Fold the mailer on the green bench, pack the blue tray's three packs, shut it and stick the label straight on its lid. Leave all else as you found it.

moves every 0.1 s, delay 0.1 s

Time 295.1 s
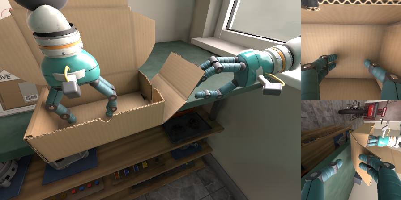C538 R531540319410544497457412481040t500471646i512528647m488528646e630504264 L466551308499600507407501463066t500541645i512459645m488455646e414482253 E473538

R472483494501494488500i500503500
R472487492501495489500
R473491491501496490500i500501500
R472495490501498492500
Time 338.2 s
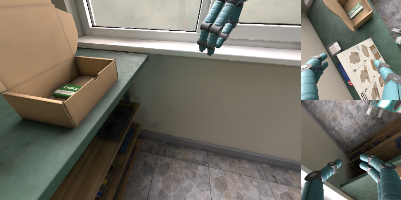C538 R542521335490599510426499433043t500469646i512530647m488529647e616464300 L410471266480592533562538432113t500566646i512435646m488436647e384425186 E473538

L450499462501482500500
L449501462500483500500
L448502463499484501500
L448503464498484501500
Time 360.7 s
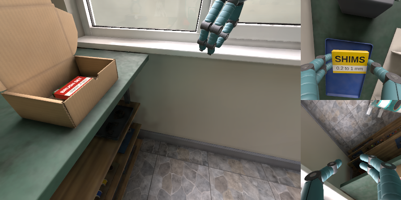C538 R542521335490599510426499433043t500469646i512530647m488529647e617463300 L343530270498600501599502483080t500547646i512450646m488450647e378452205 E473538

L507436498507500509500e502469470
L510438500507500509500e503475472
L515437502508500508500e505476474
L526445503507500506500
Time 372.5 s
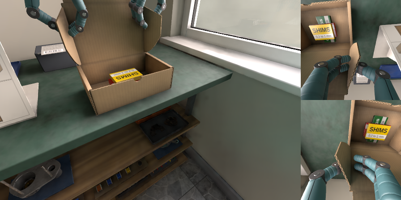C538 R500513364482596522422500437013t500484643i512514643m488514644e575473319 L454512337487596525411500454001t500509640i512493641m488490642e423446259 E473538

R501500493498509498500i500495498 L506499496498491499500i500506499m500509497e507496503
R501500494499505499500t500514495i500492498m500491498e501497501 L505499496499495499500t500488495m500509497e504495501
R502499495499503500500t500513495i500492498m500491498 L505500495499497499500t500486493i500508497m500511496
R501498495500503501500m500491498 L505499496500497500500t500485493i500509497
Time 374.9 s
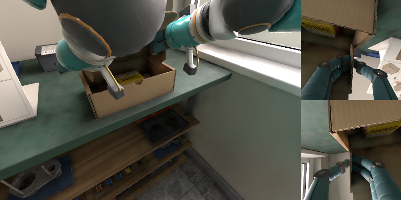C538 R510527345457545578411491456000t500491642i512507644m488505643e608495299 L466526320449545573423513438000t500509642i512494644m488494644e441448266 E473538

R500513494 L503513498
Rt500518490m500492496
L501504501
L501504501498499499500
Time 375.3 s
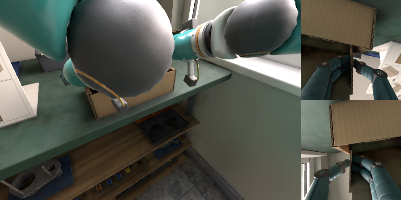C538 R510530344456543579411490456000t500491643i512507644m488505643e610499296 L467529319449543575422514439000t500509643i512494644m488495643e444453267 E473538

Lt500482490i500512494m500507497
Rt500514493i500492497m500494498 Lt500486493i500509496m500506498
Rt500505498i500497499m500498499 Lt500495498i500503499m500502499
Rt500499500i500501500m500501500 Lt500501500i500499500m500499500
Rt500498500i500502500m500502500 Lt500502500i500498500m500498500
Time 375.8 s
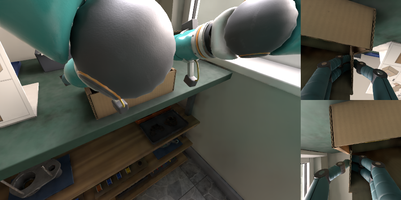C538 R510530344456543579411490456000t500491643i512507644m488505643e610499295 L467530319449543574422513439000t500509643i512494644m488494644e444454267 E473538

Rt500498499i500504500m500504500 Lt500503500i500496500m500496500
Rt500497499i500505500m500505500 Lt500503499i500495500m500495500
Rt500486501i500515502m500516502 Lt500514501i500485502m500485502
Rt500481502i500516502m500518503 Lt500519501i500483502m500483502
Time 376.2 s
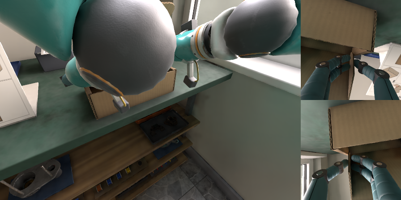C538 R510531343456544578411490456006t500486643i512510644m488508643e610499295 L468530320449544574423513438006t500514643i512491644m488491644e444454267 E473538

Rt500481502i500514502m500516503 Lt500520501i500485502m500485502
Rt500491501i500508501 Lt500508501i500491501m500491501
Rt500500501i500504501m500505501 Lt500500501m500495501
Rt500504500 Lt500496501
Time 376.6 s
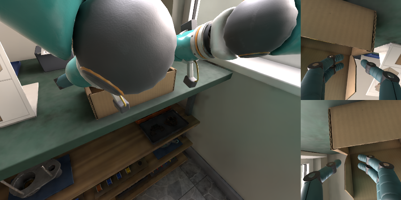C538 R510531343456544578411490456042t500467645i512526646m488526646e610499295 L468530319449544574423513438042t500534645i512474646m488474646e444454267 E473538

R501500500i500502500 L499500499
R505499500i500501500 L498499496i500499500e500495500
R509498498 L498497491
R513494488 L505493483
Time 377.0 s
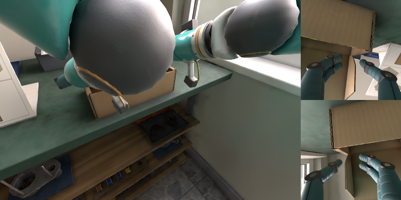C538 R511531343456544578411490456040t500470645i512528647m488528647e610498295 L467530319449544574423513438040t500530646i512472646m488472647e444453266 E473538

R515491479 L513490478
R510493483 L511493485
L504498495
L500501500
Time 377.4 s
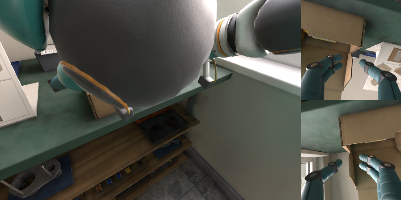C538 R516528337456544578411490456040t500470645i512528647m488528647e615495293 L471527312449544574423513438040t500530646i512472646m488472647e445451267 E473538

hold
hold
hold
R500500499
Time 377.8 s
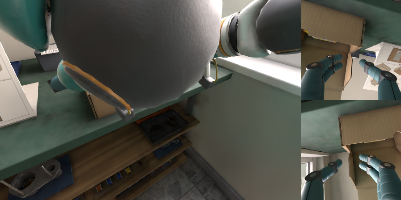C538 R516528337456544578411490456040t500470645i512528647m488528647e616495293 L471527312449544573423513438040t500530646i512472646m488472647e445451267 E473538

hold
R500500499
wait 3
R517498503489497495500t500492500i500509500m500509500 L515487497t500491500i500508500m500508500
R534496507479495489500t500483500i500517500m500517500e524423506 L529474494t500488500i500511500m500512500
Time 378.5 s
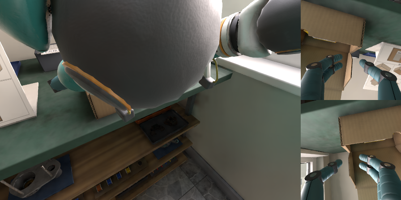C538 R516528336456544578411490456040t500470645i512528647m488528647e616495293 L471527312449544573423513438040t500530646i512472646m488472647e445451267 E473538

R537492510477495488500t500476500i500524500m500524500e520411504 L530471497496501498500t500488500i500511500m500512500
R532493513478496488500t500478500i500525500m500526500 L519478503491502496500t500489500i500512500m500511500
R526492518479496489500t500483500 L511483507489503495500t500494498i500504499m500504499
R519489525480496490500m500510499 L508486507489503495500t500498500i500501500m500502500
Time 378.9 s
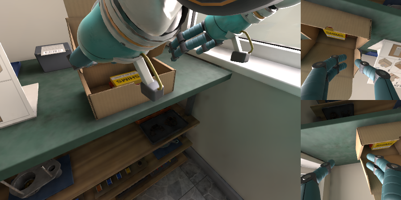C538 R530527340461572557413491452085t500448646i512551647m488550647e623464294 L481517310451550571422512438016t500517646i512483646m488484647e448445266 E473538

R516489529481496490500t500495500 L508488506489503495500t500497499i500502499m500503499
R510489534481496490500 L507489505489504495500t500489496i500509497m500509497e489487495
R502488542481496490500 L506489505488504494500t500499500i500501500m500501500
R495489545482495493500 L506489505487503494500t500492497i500506498m500506498
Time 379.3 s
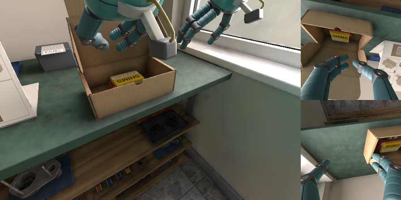C538 R537522351470590532414489450103t500439646i512560647m488560646e619457298 L485512313459565564420507441005t500511644i512488645m488489646e444439264 E473538

R489494539483494501500 L506489505486503493500t500505503i500498502m500497502
R484498532485493511500 L507487506485504493500t500498500i500501500m500502500
R477500525488493519500 L509485507485505493500t500505503i500498502m500497502
R471502520489493524500 L510483508485504493500t500503501m500498501
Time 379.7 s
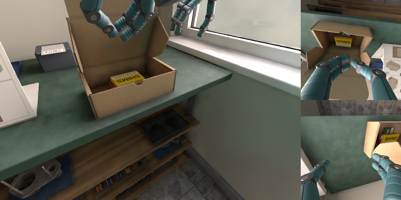C538 R532519367466594505420474446104t500439646i512560647m488560646e603466310 L488507314469581550417503444002t500509644i512490645m488491646e439437262 E473538

R466503514490493526500 L512481509485504493500
R462504508490493527500 L515478511486504493500t500502500
R461504501490493527500 L519470515492503496500
R461505494491494525500 L522462519
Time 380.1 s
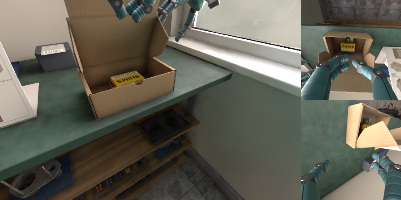C538 R517519373434573485443438446104t500439646i512560647m488560646e589477315 L494499318481592533414500449006t500512645i512489647m488489647e440436263 E473538

R460509486493495519500 L524461523500500500500
R459514479495497513500 L522466527
R462520477498499507500 L513478533
R465524478e497518494 L505488537
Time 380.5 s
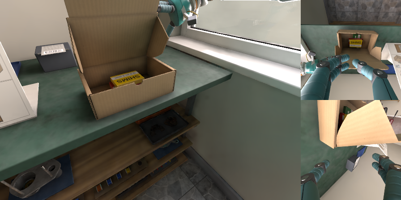C538 R499521367417548472469419451104t500439646i512560647m488560646e576488315 L504484327482594530414500450006t500512645i512489647m488489647e455432263 E473538

R474520483500500500500e497511497 L501494530
R488509492 L500497515
R498502498
hold
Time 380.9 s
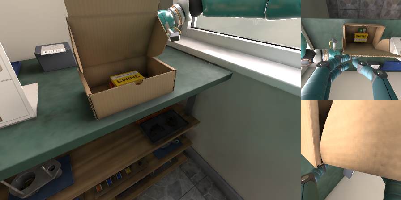C538 R488529360416547471471418451104t500439646i512560647m488560646e575494313 L505480339482594530414500450006t500512645i512489647m488489647e468435263 E473538

hold
hold
hold
R500500501
hold
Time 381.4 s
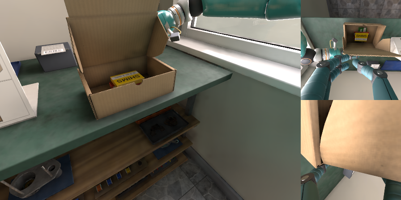C538 R488529360416547472471418451104t500439646i512560647m488560646e575494313 L505480339482593531414500449006t500512645i512489647m488489647e468435264 E473538

hold
hold
R500499499499501500500t500501500m500499500 L497506505
R500499498498501499500 L494511509499499500500
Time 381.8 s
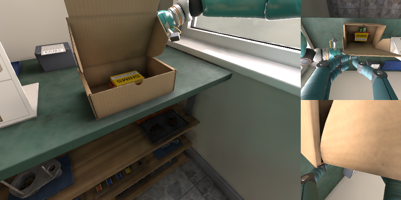C538 R488529360416547472471418451104t500439646i512560647m488560646e575494313 L505480339482593531414500449006t500512645i512489647m488489647e468435264 E473538

R500500498497501499500 L494515508
R500499497t500499500m500500501 L498515504500500501500
R501499497500500500500 L504515495505500503500e488498501
R501500497503498501500 L509516485510500506500
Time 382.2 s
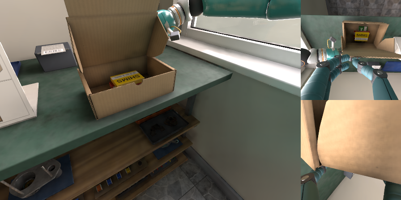C538 R488528359416547471469417454103t500439646i512560647m488560647e576494313 L503486341481593531414500449006t500512645i512490646m488489647e469439264 E473538

R501501497503498501500 L510521480512500508500
R500501498 L510525480514500508500i500497502
R501501499501499500500 L509527481515500509500
R501501498503498501500 L509529481514500509500
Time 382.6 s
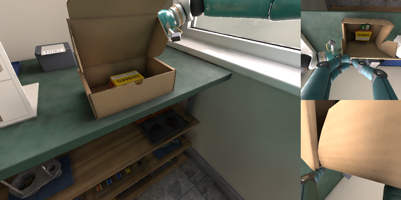C538 R489529358417547471471418451104t500438646i512560647m488560647e577494313 L508493334472583548414500449006t500512645i512490646m488489647e463435264 E473538

R502500497504498502500 L509531483514500509500
R502501497504498502500 L509532485514500509500
R501501498505497502500 L507532489511500507500t500501501e521512500
R501501498505497501500 L504531493506500503500i500501500e515514501
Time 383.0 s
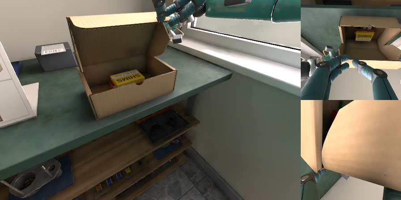C538 R489529357416547471475421445104t500438646i512560647m488560647e579495312 L511505328462567564414499449006t500512645i512488647m488489647e468438264 E473538

R502502497506497501500 L501530497e508516502
R503504497507496502500 L499529500
R503503497507496503500m500500499 L499526503
R502502497507496503500 L497522505
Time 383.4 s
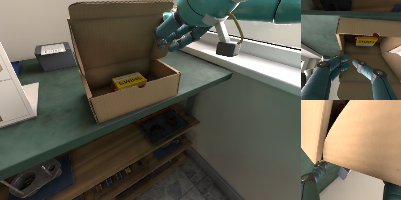C538 R490530356417547471480425437105t500438646i512561646m488560647e580496312 L512518327461564566414500449007t500513646i512489647m488489647e473444265 E473538

R502503498506497502500 L497519505
R502502498506497502500 L497516504
R502502498505497501500i500498500 L498512503
hold
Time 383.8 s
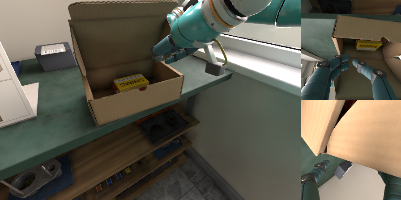C538 R491530355416547471485430430105t500438646i512561646m488560646e581497311 L510526329461564566414500449007t500513646i512489647m488489647e473451266 E473538

hold
L500500500
hold
R499499504498501499500t500498499i500502500m500503500 L500500489t500507500i500493500m500493500
R498496511494504496500t500498500i500503501 L499499466t500515500i500485500m500484500e496487500
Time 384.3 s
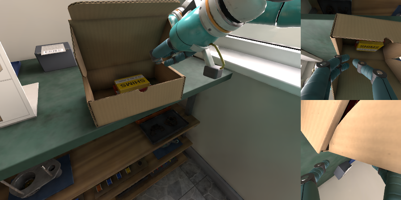C538 R491531355417547471486431429104t500438646i512560646m488560646e581497311 L510526329461564566414500449007t500513646i512489647m488489647e473452266 E473538

R496493516492506494500t500498500i500503500 L494503450500505500500t500515500i500484500m500484500e489482500
R497493516491506493500 L486512447500514500500
R498493515490507493500 L481525459500518500500
R499494513489507492500 L481540478499514500500
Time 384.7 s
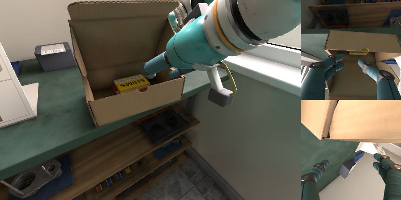C538 R490528361418550472476426438109t500436646i512563647m488562646e576493314 L508528312467564570410500457036t500527646i512474647m488474647e468446266 E473538

R501493512490507492500 L485540496499507500500
R503492510490507493500 L490523507
R505493507491506493500 L493506514
R505492505492505491500 L493500519500497500500e498499500
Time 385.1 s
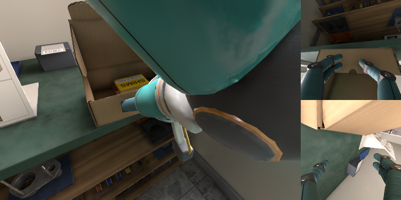C538 R491525366421555472461421453109t500436646i512563646m488562646e571488316 L502542308477564573405500470039t500529646i512472647m488472647e462452267 E473538

R506492504492505490500 L492500522500495500500
R508492502493505489500 L493500523500494500500
R510492500494504488500 L496491513
R510492499494504488500 L501472491500503500500
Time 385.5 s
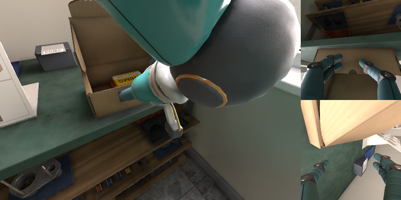C538 R493522367428563471447423466109t500436646i512563646m488562646e569482318 L498542317473564572407500464040t500529646i512472647m488472647e461453267 E473538

R508491497494504488500t500503500i500498500m500498500 L495459481500510500500e482458494
R507494494494503488500t500509501i500494501m500494501 L477459489500514500500
R505495493494503488500t500503500i500498500m500498500 L459469497500516500500
R503498492494504488500t500508501i500494501m500494501e500488502 L448482495500516500500
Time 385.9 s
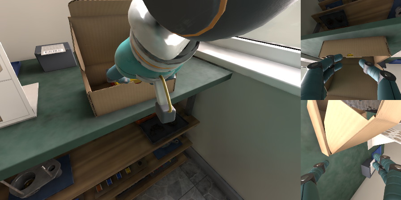C538 R497519366438572468432431476105t500439646i512561647m488561647e569477319 L494528313481564575403500475040t500529646i512472647m488472647e452438265 E473538

R502496489494504488500t500498500i500499500m500499500 L445491489500515500500
R503496486494504488500t500504501i500495501m500495501 L446495485499513500500
R503497484494503488500t500496499i500502499m500502499 L446497487499512499500e440489466
R502498483494503488500 L445496496500509499500e447490463
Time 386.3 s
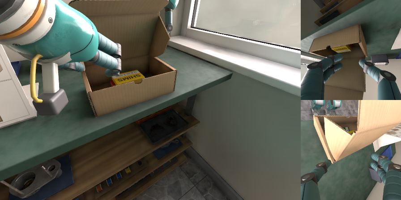C538 R499518361450579465419443486098t500442646i512557647m488557647e569472320 L472522309498564577400500497040t500529646i512472647m488472647e425429255 E473538

R501499486495503490500i500503499 L450495511500507500500
R501499493m500502500 L462493529500504500500
L476495533500502500500
L490497520
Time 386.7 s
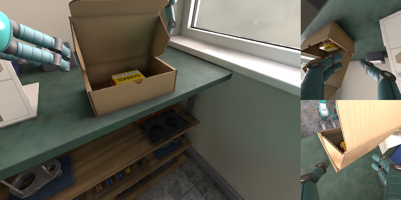C538 R500517356460583461411454492102t500440646i512559646m488559646e570470320 L452520313507564576400500509040t500529646i512472647m488472647e408426242 E473538

hold
L500499500
hold
hold
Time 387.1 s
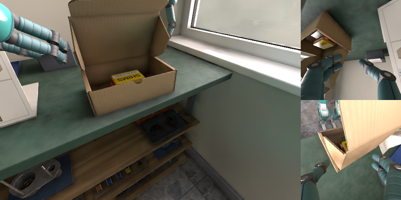C538 R500518356460583461412454492102t500440645i512559646m488560647e570470320 L449519318507564576400500509040t500529646i512472647m488472647e407425242 E473538

R501502496498506503500t500504500i500496500m500497500 L505500507500503500500
R502503491496512506500t500506500i500494500m500495500 L510499513500506500500
R502503491496511507500m500495500 L512500511
R499501494497507506500t500507500i500494500m500495500 L510500506
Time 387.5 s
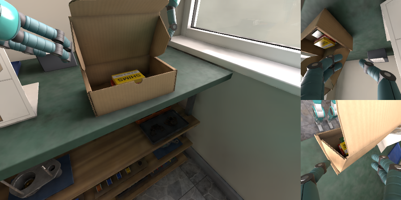C538 R501518354454580463413451501097t500443645i512556646m488557647e576473319 L451519321510564576401500513039t500529646i512472647m488472647e408426243 E473538

R497501495498503505500t500497500i500494500m500495500 L508501503e509498506
R498501496500500503500i500494500m500495500 L505501502
R501503495505498503500i500495500m500495500 L504502499
R503506493509497504500m500495500 L504506496
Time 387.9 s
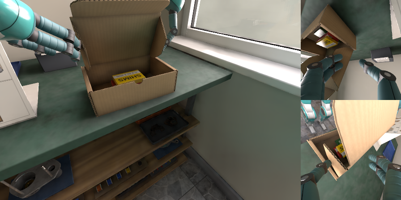C538 R500519352446576464417445507091t500442645i512550646m488552646e581475318 L454519323511564576401500514039t500529646i512472647m488473647e411426245 E473538

R505507492512498505500t500509501i500496501 L504509494m500498500
R505507491514499506500 L503511493
R505508491515500507500t500511500i500495500m500496500 L503513492
R504508491514500508500i500494500 L503512493
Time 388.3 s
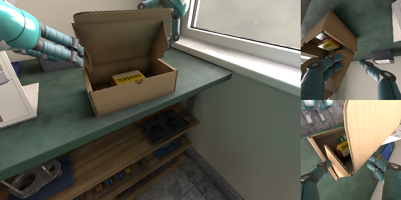C538 R502522349442578475421440495085t500445646i512546647m488547646e591477314 L456523320511564576401500514039t500529646i512472647m488473646e411429246 E473538

R503506494508499505500i500493500m500496500 L502508496
Rt500505500i500491499m500497500 Lm500498501
Rt500505500i500492500m500497500
R500500500500500500500m500497500
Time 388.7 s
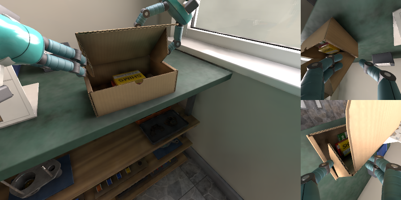C538 R503524347437576485425435487078t500449645i512545647m488543646e599478311 L457526318511564576401500514039t500529646i512472647m488472647e410432247 E473538

Rt500506500i500492500m500497500
Rm500497500 Lm500499500
Ri500493500
Rt500503500i500494500m500501500
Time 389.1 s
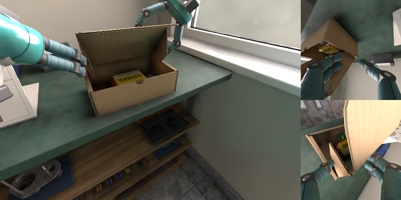C538 R503524347437576485425435487073t500451645i512543647m488540646e599478310 L457526318511564576401500514040t500529646i512472647m488472647e410432247 E473538

Rt500502500i500495500 Lm500499499
Ri500496500 L500499500t500497500i500503500m500502500
R499499503507495493500t500501500i500498500m500500501 L493486495500499500500t500489500i500511500m500511500
R499495508515489485500t500499500i500501500m500499500e483481512 L484466487500498500500t500487499i500513499m500512500
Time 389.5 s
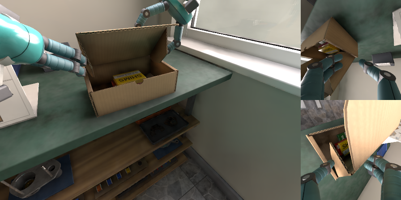C538 R503524347438577485424436486073t500452645i512544647m488541646e599478310 L456526318511564576401500514037t500527646i512473647m488473647e410432247 E473538

R497494512521484488500t500498500i500502500m500501500 L489451485500496500500t500487500i500513500m500512500e501451472
R496498514524480497500t500499500i500501500m500500499 L502446489499495500500t500496499i500504499m500503499e519445477
R496502514523479506500t500494500i500507500m500511500 L521447495499492501500t500499500i500501500m500501500
R495503515520480511500t500492500i500502500m500506500 L536455497500488501500t500497499i500503499m500502499
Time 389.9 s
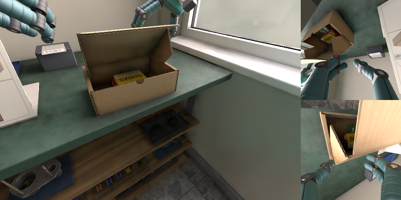C538 R502522352449586497427455449075t500450645i512545647m488541646e594473314 L454504313506564577400500508013t500515645i512485647m488484646e411414237 E473538

R493505514516483514500t500492500i500510500m500512500 L547469501500486501500t500488496i500510497m500510497
R491506512512484516500t500492500i500504500m500505500 L554482506500485500500t500497500i500503500m500504500
R490509508504486518500i500509500m500510500 L559492511500483500500t500496498i500504499m500504499e569497524
R489512505497487519500t500493500i500504500m500505500 L561498513500482500500t500504502i500497501m500497501e568509525
